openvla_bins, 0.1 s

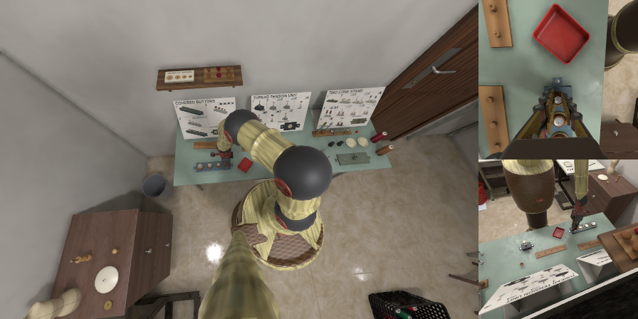R -87 27 1146, -1 36 93, 9 93 -36, 19. Base. Camera 1128, 0 -36 -93

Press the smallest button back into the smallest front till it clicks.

126 124 114 129 128 128 113 128 128 128
